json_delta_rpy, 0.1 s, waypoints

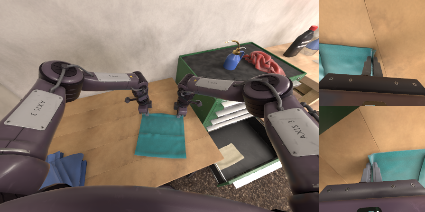R 579 -70 798, 0 8 -100, -100 -3 0, 5. L 574 131 798, 0 -10 -100, 100 3 0, 4. Base. Head 6 52. Camera 132 8 1452, 61 6 -79, 10 -100 0

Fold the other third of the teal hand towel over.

{"right": {"position": {"x": -5.8, "y": -0.2, "z": 15.5}, "rotation": {"roll": 0.2, "pitch": 0.4, "yaw": -0.4}, "grip": 0.00}, "left": {"position": {"x": -7.6, "y": 0.2, "z": 14.5}, "rotation": {"roll": 0.1, "pitch": 0.4, "yaw": -0.2}, "grip": 0.00}, "head": {"pan": 1.0, "tilt": -0.3}}
